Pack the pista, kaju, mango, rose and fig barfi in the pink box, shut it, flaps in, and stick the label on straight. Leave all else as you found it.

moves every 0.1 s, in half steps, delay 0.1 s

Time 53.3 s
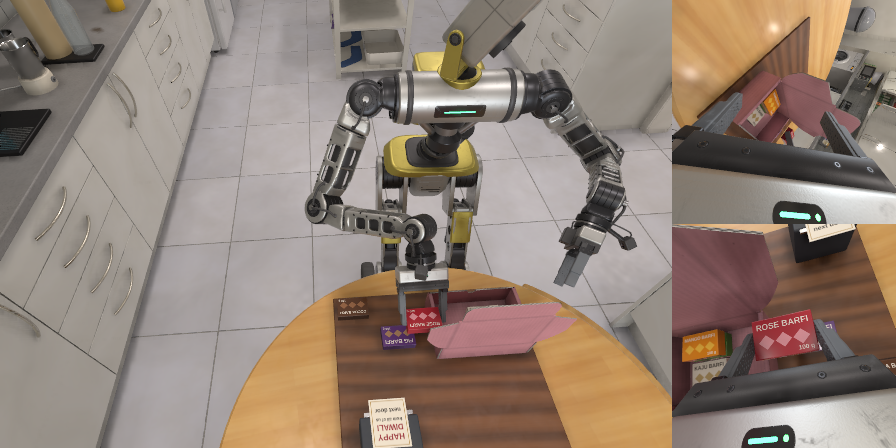C552 R545717344505574433400500492079e486702418 L621701358456557431469418452110e678694455

R608502528
R608502528
R606502528
R597502526e585500498
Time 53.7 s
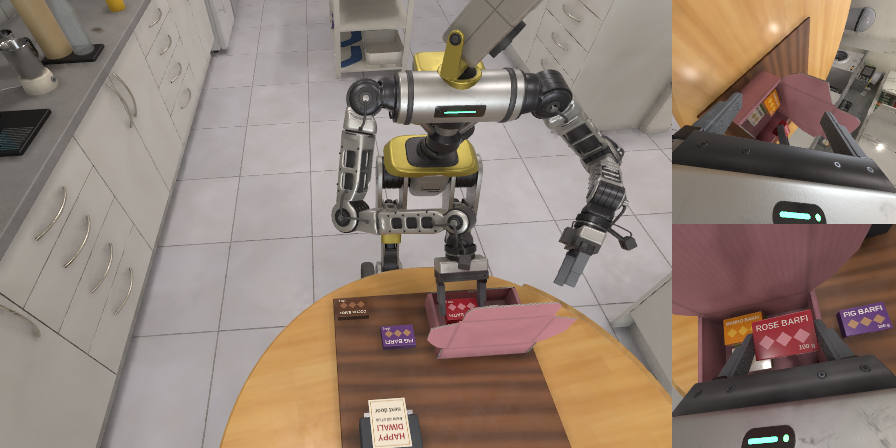C552 R569717350505574433400500493079e505703413 L621701358456557431469418452110e678694455

R574500520
R548500514
R522500504
hold
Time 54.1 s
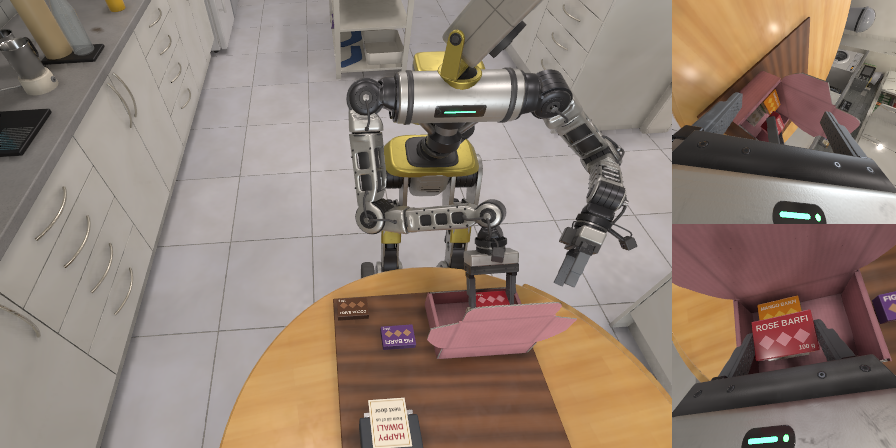C552 R585717354505574433400500493079e519703413 L621701358456557431469418452110e678694455

hold
hold
R498516501
R500534500
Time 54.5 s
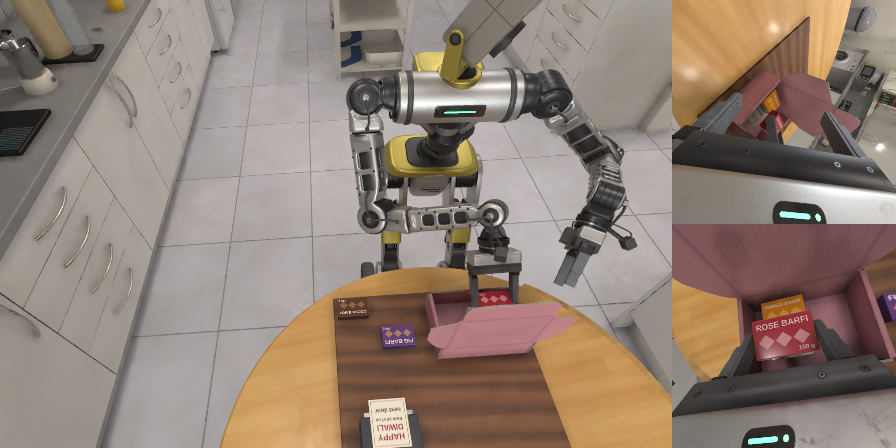C552 R586717354505574433400500492079e519703413 L621701358456557431469418452110e678694455

R500552500
R500558500
R498548501
R500528500502500499510
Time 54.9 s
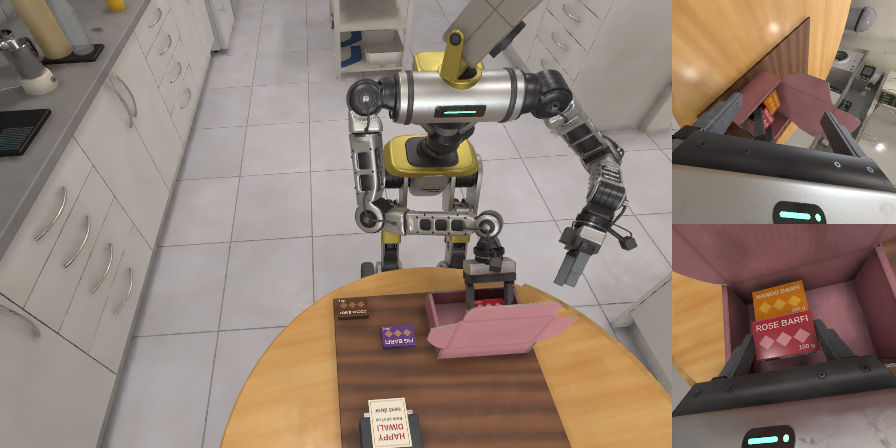C552 R585729354505574433400500493079e518705415 L621701358456557431469418452110e678694455

R501512502502500499509
hold
R500502500
hold
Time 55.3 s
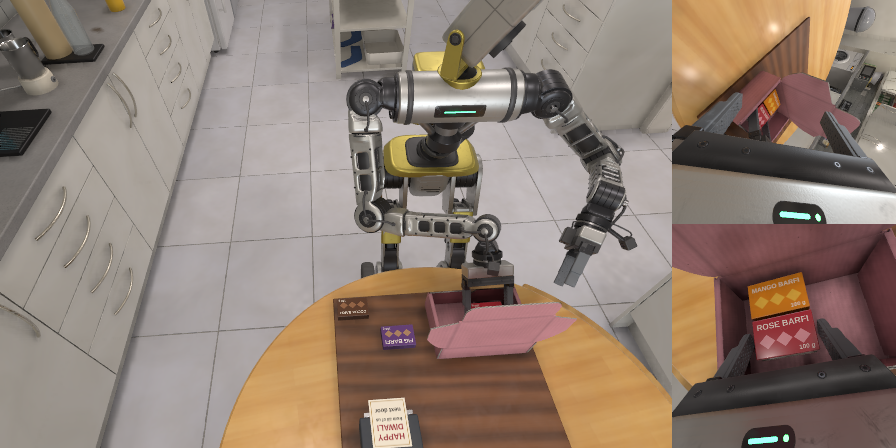C552 R586731354505575434400501493088e517706416 L621701358456557431469418452110e678694455

hold
hold
R500490500
R498476501
R496454501
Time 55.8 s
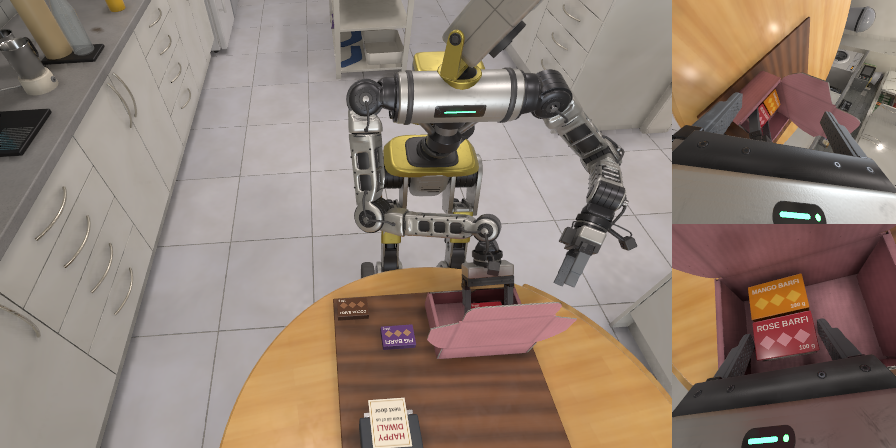C552 R586730354505575434400501492088e517705416 L621701358456557431469418452110e678694455

R486438497503500501508
R461444493508500502500
R433464490514500503500e463494491
R407484488517500503500e444500499
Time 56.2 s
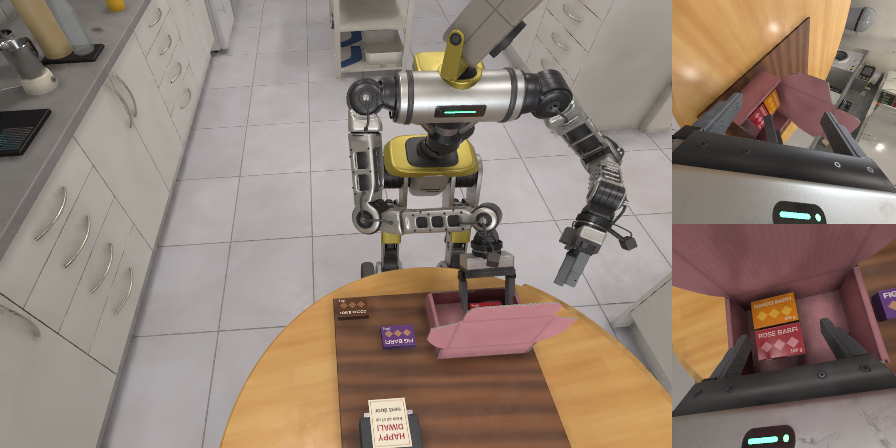C552 R578718353505578438400500492096e513703413 L621701358456557431470418452110e678694455

R395498487520500501500
R388504484523500502500
R388504484521500503500
R389502486521502503500e434490506
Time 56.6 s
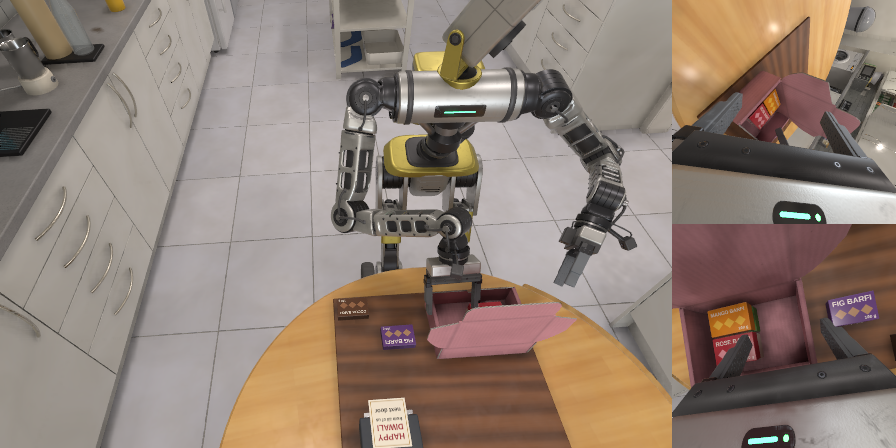C552 R557718350504586449400500492096e502703413 L621701358456557431470418452110e678694455

R392506486521502503500e441490509
R403520488518500502500e444492514
R418534490513500501500e450494519
R445538494e466500521
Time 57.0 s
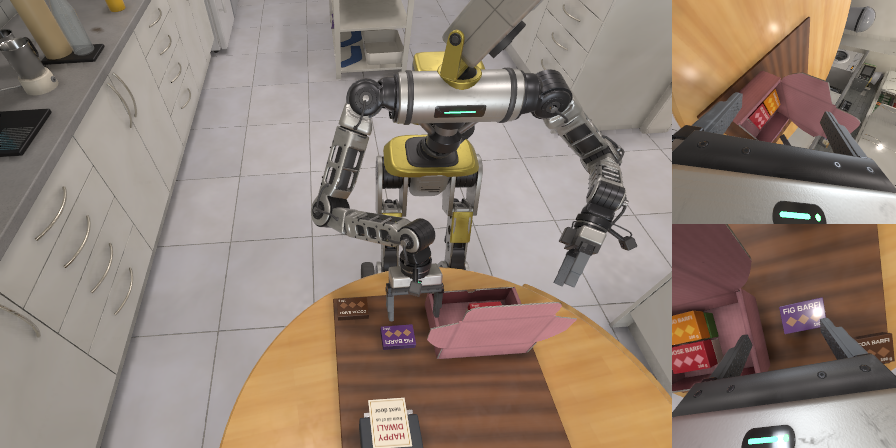C552 R536721348503592461400500492096e488700415 L621701358456557431469418452110e678694455

R469532497e481504518
R487518499
hold
R500500500
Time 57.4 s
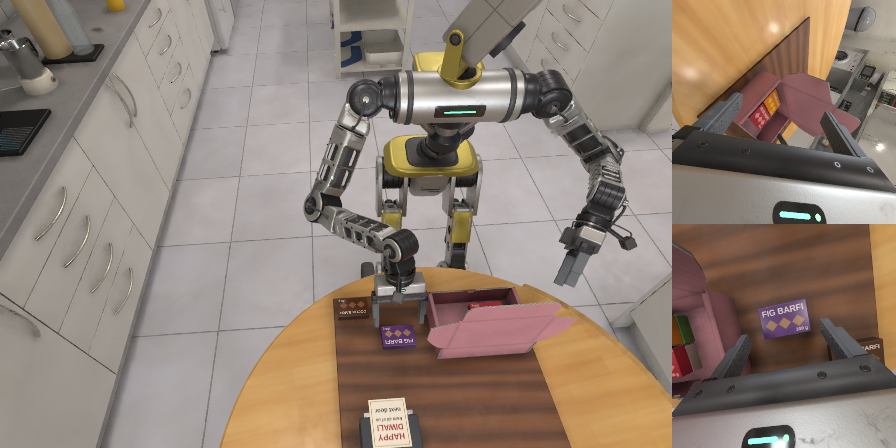C552 R530726347503593462400501493096e483701419 L621701358456557431469418452110e678694455

hold
R500502500
R499508496
R499520491501500502500
R502532484
R501540480500502500500
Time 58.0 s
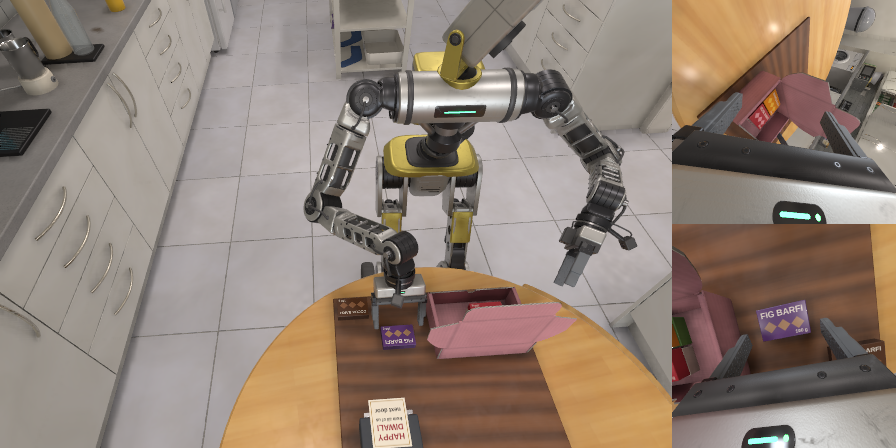C552 R529728347503593463400500493096e483701419 L621701358456557431469418452110e678694455

R499540481
R500534486
R500522490
R502514492
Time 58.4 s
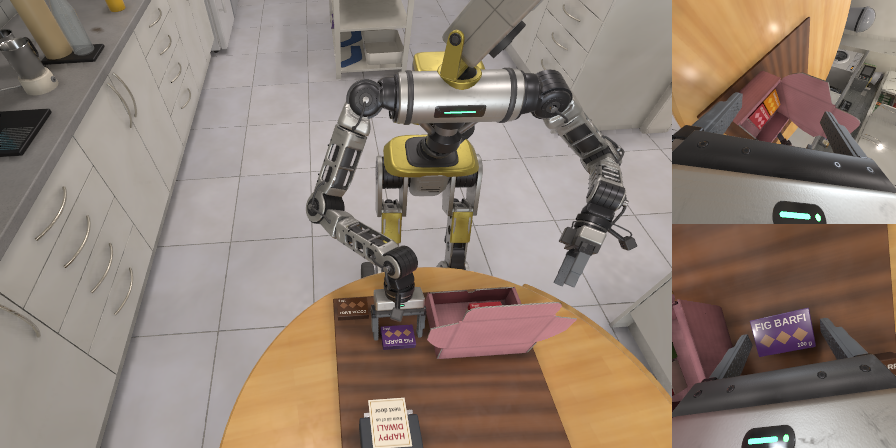C552 R529736343502593463400500494096e485702419 L621701358456557431469418452110e678694455

hold
hold
R500500500
R498500501500500500480
hold
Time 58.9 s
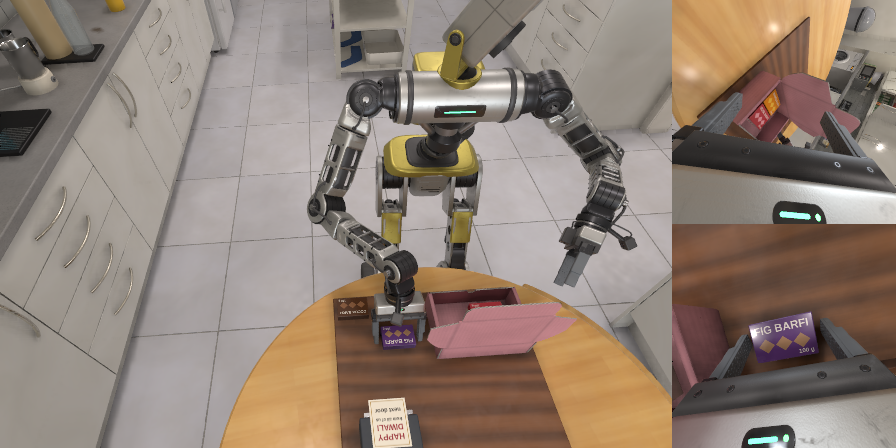C552 R530738342502593463400500494096e486702419 L621701358456557431469418452110e678694455

R500500500
hold
hold
R500500500500500500496
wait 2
R500490500
R501476502
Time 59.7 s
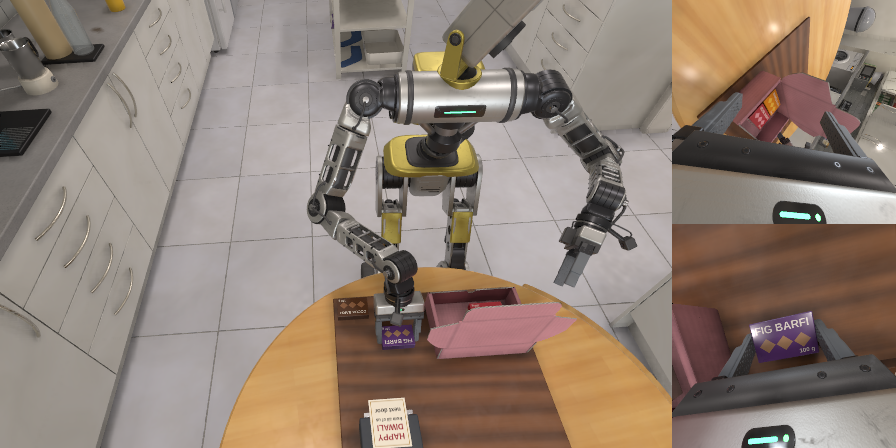C552 R529738342503593463400500494079e485702419 L621701358456557431469418452110e678694455

R502456503500506500500
R503446505500512500500
R505450504500520500500e520498487
R507460503500528500500
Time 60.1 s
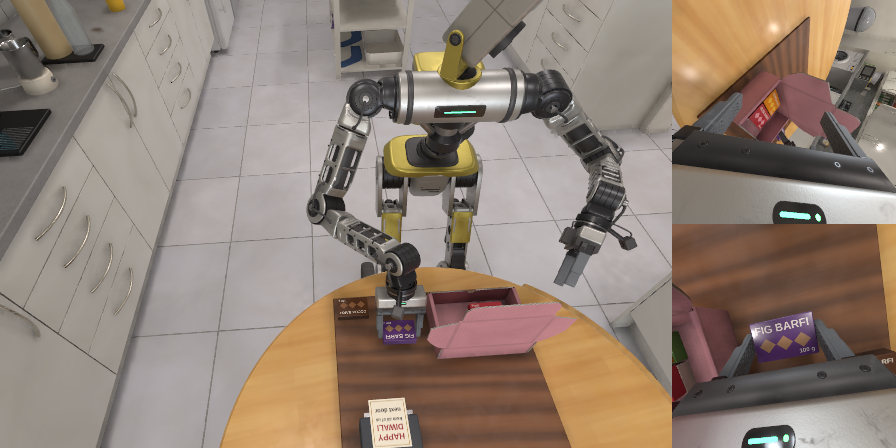C552 R530730343501593463400500498079e486700416 L621701358456557431469418452110e678694455

R508466504500534500500
R508468504500538500500
R511470505500538500500
R512472504501536502500
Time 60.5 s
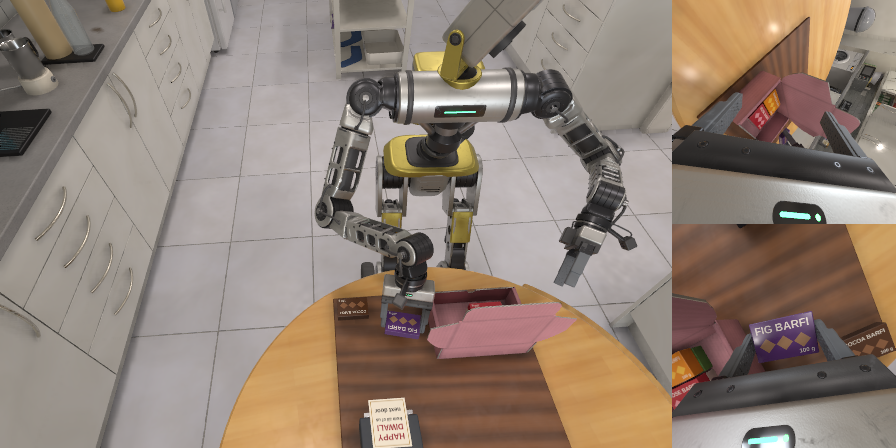C552 R531723343492593464402500521079e492700413 L621701358456557431469418452110e678694455

R516478506501536502500
R522482507500536500500
R529490507500536500500
R536496507500536500500e529482475
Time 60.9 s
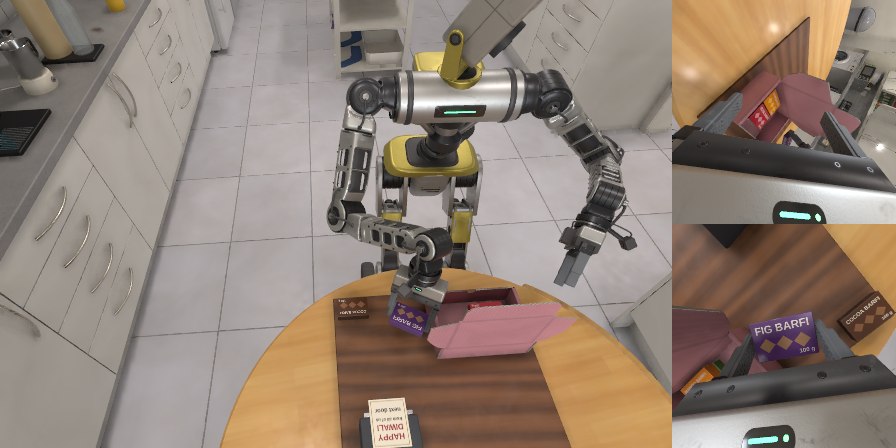C552 R535718345483593467412500547079e500699409 L621701358456557431469418452110e678694455

R541500506500536500500e500456457
R536502507500536500500e490442449
R534502508500536500500e500444454
R537502509500538500500e515450461
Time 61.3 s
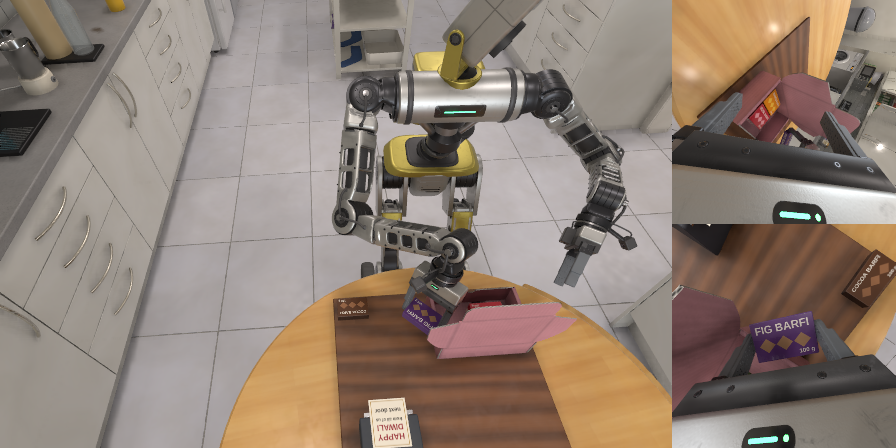C552 R543717346474593473427500568079e503692401 L621701358456557431469418452110e678694455

R540500509500538500500e525454466
R540500509501536497500e533462473
R539500507499536498500e537468480
R539500507500538500500e544468482
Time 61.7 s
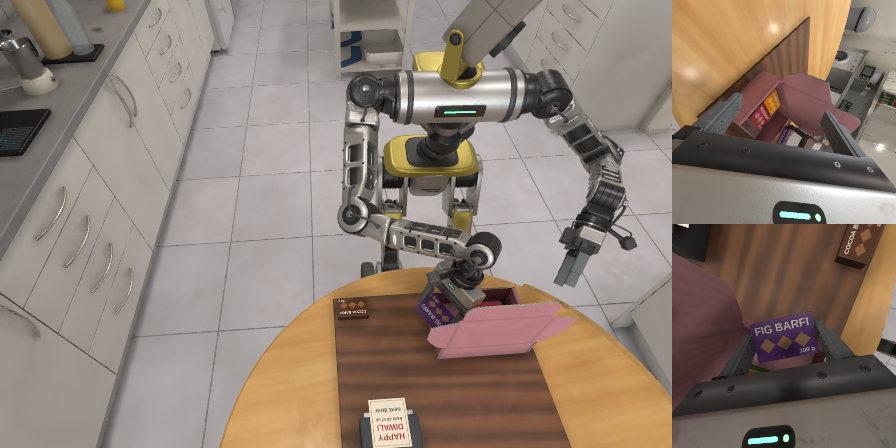C552 R551718348468593481448499586079e508682394 L621701358456557431470418452110e678694455

R540500509500538500500e546470486
R540500509500536500500e547474490
R539500507500534500500e547478495
R536500507500532500500e545484499
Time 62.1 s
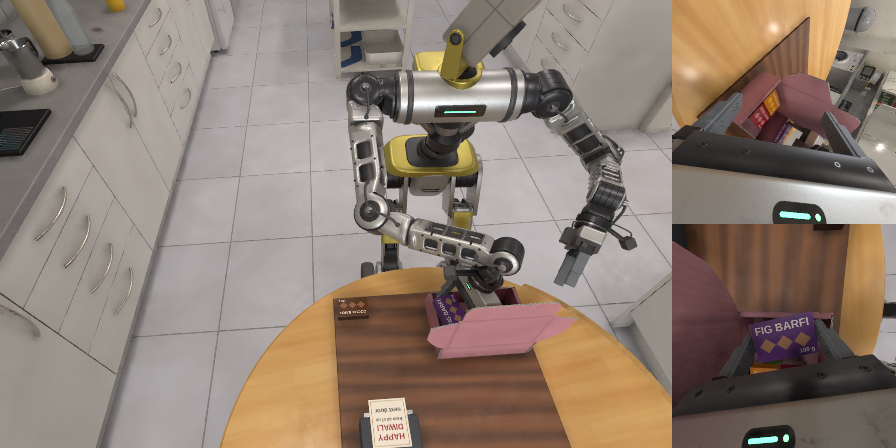C552 R559718349463593491474499596079e517676391 L621701358456557431469418452110e678694455

R526500506499524498500e530488499
R518500505499514498500e519490499
R508498502500506500500
hold
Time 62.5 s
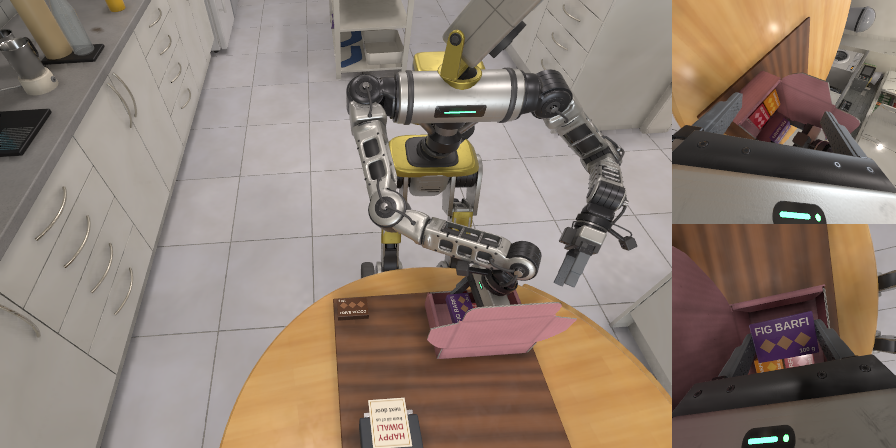C552 R565718351463593497491500600079e524673391 L621701358456557431469418452110e678694455

hold
hold
R498516501e496500498
R498534501e494502499
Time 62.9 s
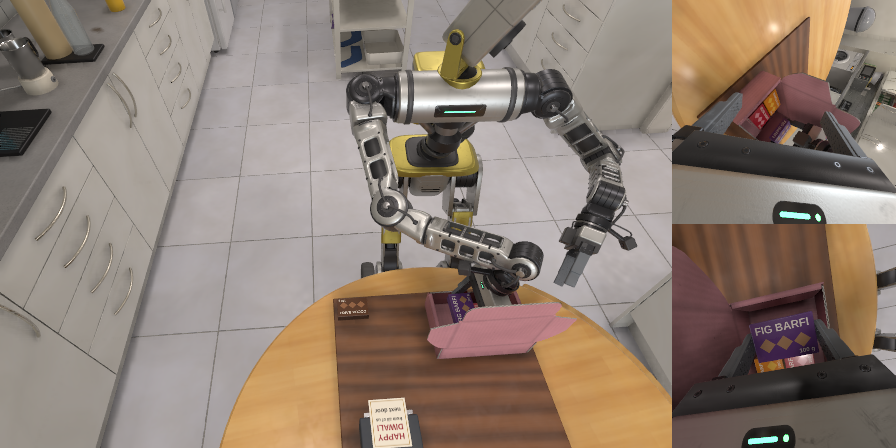C552 R565718351463593497492500600079e525672391 L621701358456557431469418452110e678694455

R497554499e499512506
R498564501e502520511
R498562501
R500550500
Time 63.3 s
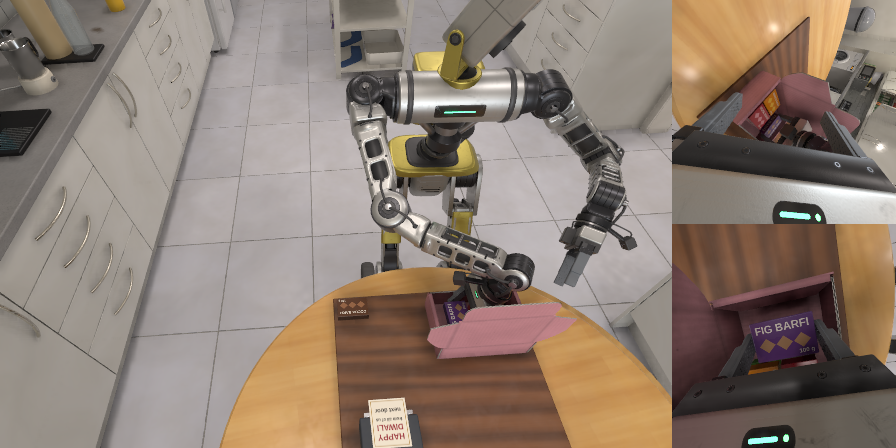C552 R565730351462593498492499600079e525675391 L621701358456557431469418452110e678694455

R500536500
R501524502499500498510
R500512500499500498509
hold
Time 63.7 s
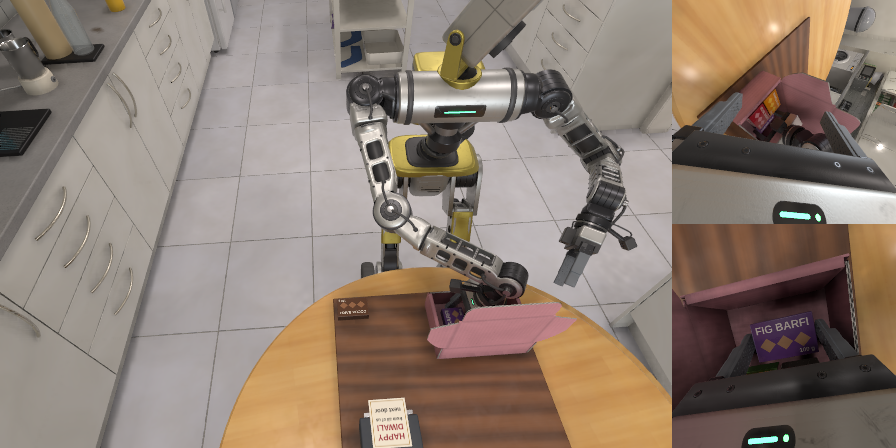C552 R565737351463593497492500600089e526678393 L621701358456557431469418452110e678694455

hold
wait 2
R500488500 L499498498506498501460
R500472500 L499496498511496502460
R498446501 L498494497519494507460
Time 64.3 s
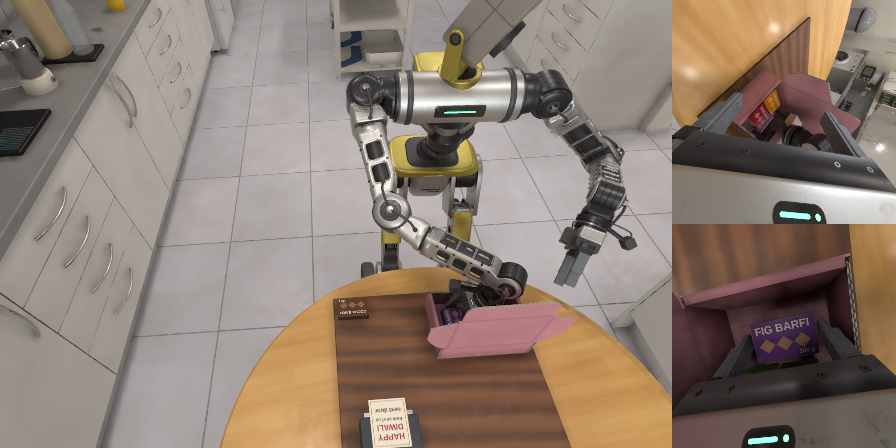C552 R565737351463593497492500600088e526678393 L621701358456558431470419450102e678694455

R498426504 L497492495527492508460
R488416508e470458477 L496490493533490509461
R480414513501500497460e454442471 L497490492534490508500
R472426512502500489460e434444474 L496490493536490510500
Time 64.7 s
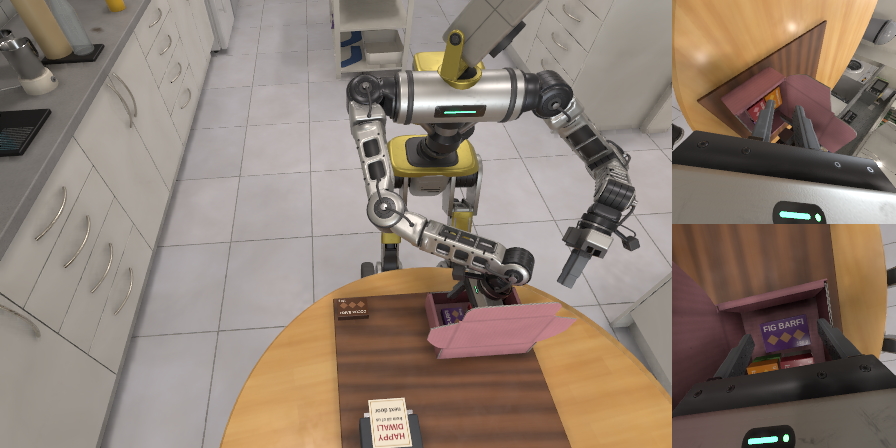C552 R564722352463593497492500600088e522672390 L620699357457568440477428435026e678693446

R468442507504500478460e422450481 L494488494536490510500
R467460498503502469476e411460490 L494488494536490510500
R468468492504502463500e412468499 L494488494536490510500
R472470490505500461500e415484509 L494488494536490510500
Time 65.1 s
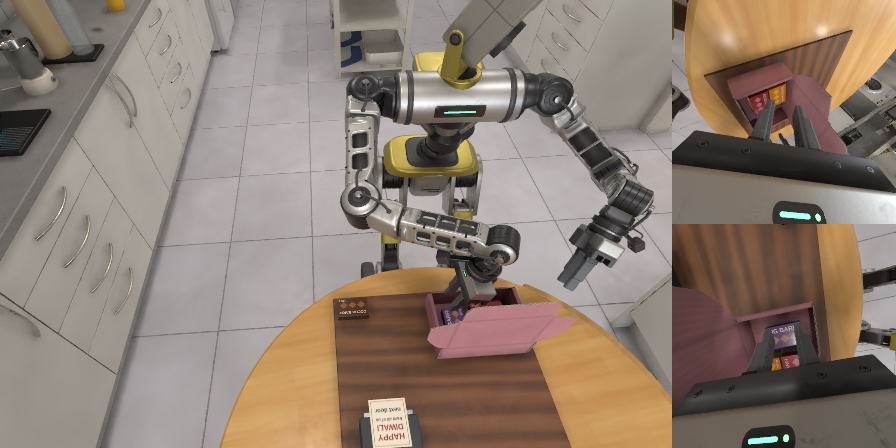C552 R557709353477597498492501600026e506662386 L619697355456578456487446417026e675691433

R471470489505500461500e419494516 L494486494533490509500
R471472489505500461500e425506522 L496486493533490509500
R471470489503500462500 L494486494536490510500
R471468489503500462500 L494486494536490510500e492472460
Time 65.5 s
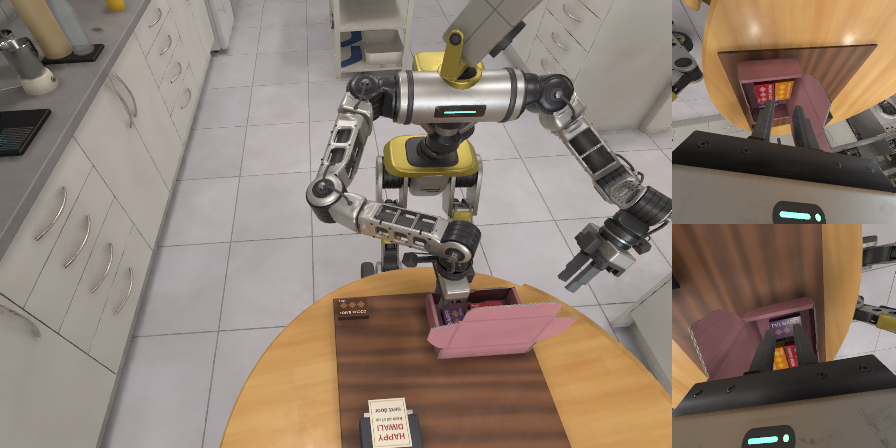C552 R551703351506600501492500600026e488660389 L618694354453584474497468405026e672688422

R469468490503500462500 L493486493534490508500e504460466
R469468490505500461500 L498488479529490507500e503458464
R469468487504500463500 L499490462523492506500e485468457
R473472475504500466500 L502494438515494504500
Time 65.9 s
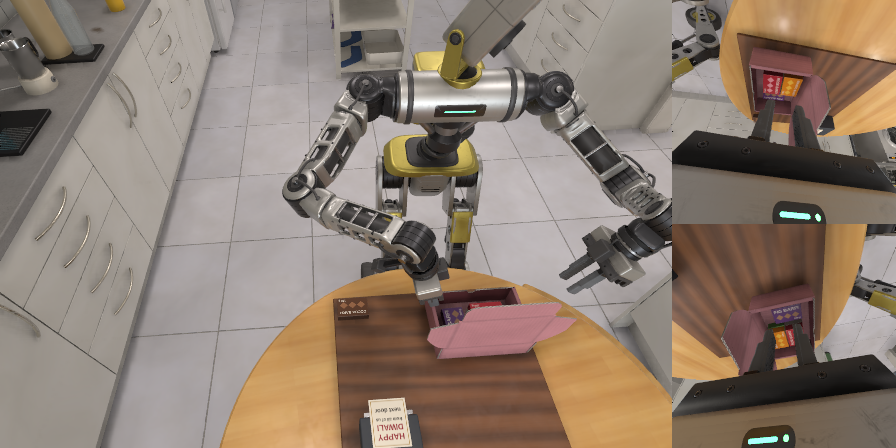C552 R545696349534594503492500600026e476662396 L617691352449585491505493400026e670681414

R480476460503500472500 L506496423507498503500
R492486438502500482500 L506500433
R502492421 L505500453
R507496432 L503502476
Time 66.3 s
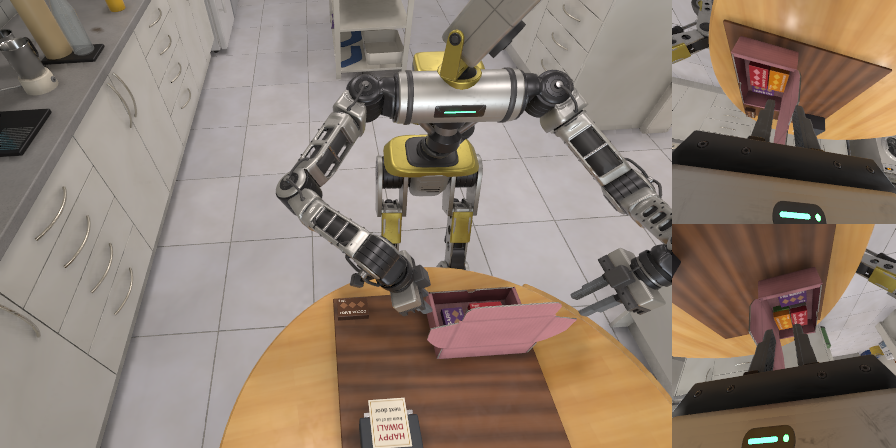C552 R540691338553585504492500600026e477662394 L617690337447585497507501400026e662674402

R505500453
R502502477
R502500492
hold
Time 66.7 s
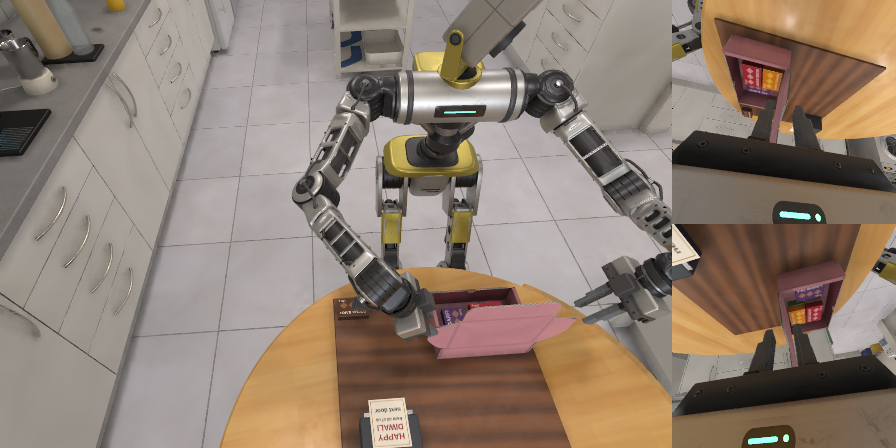C552 R541691330553585505492500600026e483660391 L617691335447585496507500400026e662674402

hold
R506508501500500500496 L497508499500500500496
R510516500 L492516498
R518528502500500500496 L484528498500500500496
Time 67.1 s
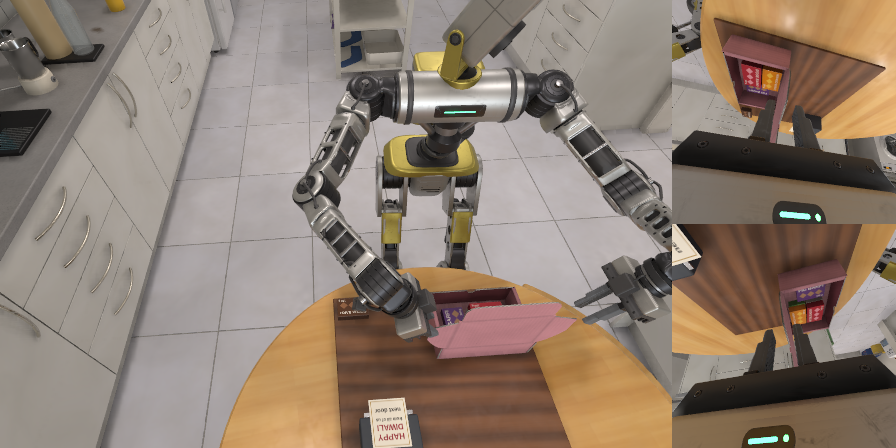C552 R541691330553585504492500600024e483660391 L617691335447585496508500400022e662674402

R523534502499500498496 L480534499
R521530503499500498496 L482530498
R514522500 L487522499
R507512500
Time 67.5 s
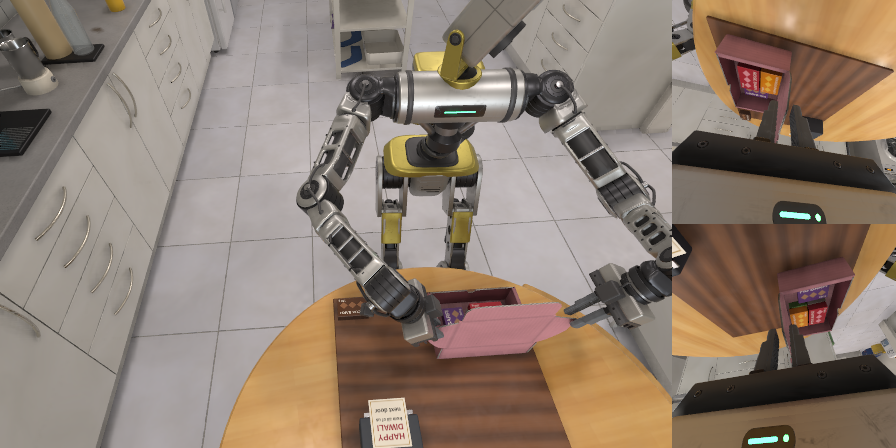C552 R546697330553585504492500600016e485664391 L614697335447585496508500400018e660677402

L497502499
L500500500500500500497
R500498500500500500496 L500500500
L500500500500500500496
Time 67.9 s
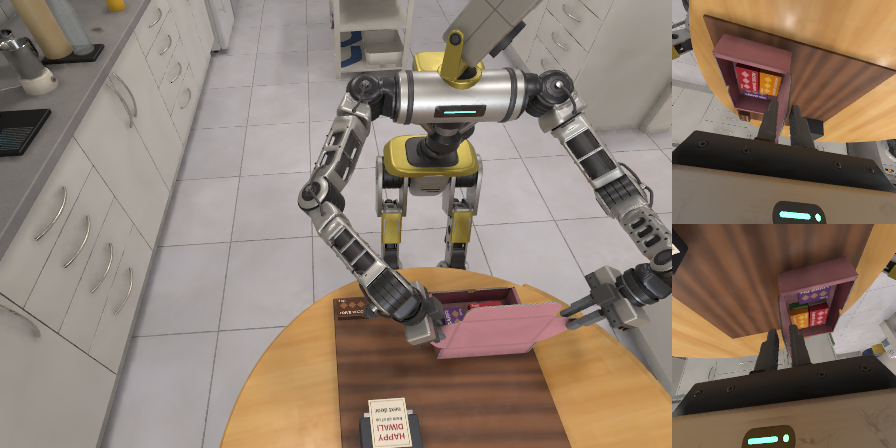C552 R547699330553585504492500600016e485664391 L613699335447585496508500400015e660677402

R500500500500500500497
L500500500500500500497
R500500500500500500497
L500500500500500500497
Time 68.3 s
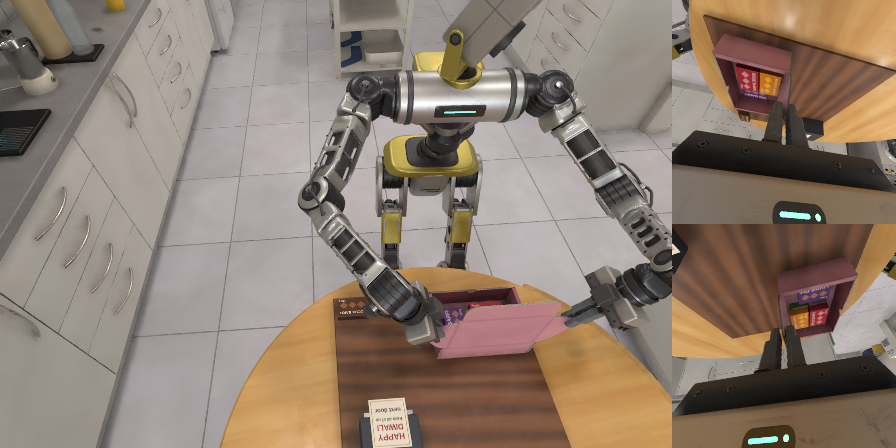C552 R547699330553585504492500600009e485664391 L613699335447585496508500400007e660677403

R500500500500500500497
hold
hold
R500500500500500500506
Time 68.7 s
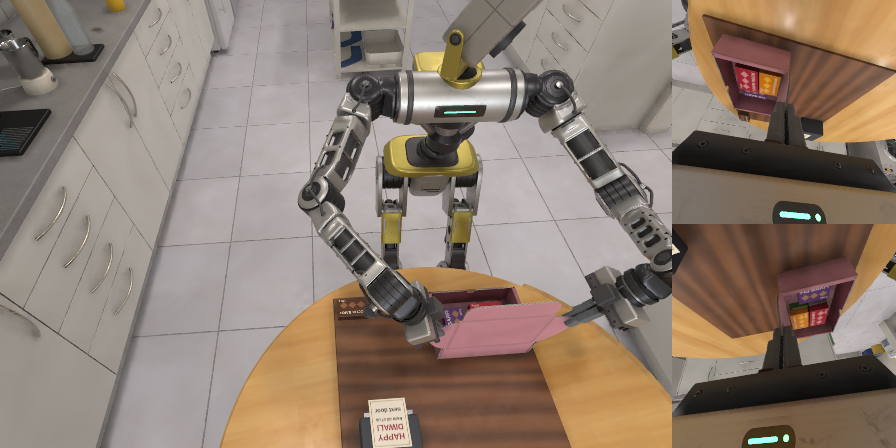C552 R547699330553585504492500600002e485664391 L613699335447585496508500400002e660678403

hold
hold
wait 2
R500500500500506500500 L499500503500496500500
R499500503500512500500 L498498504500490500500
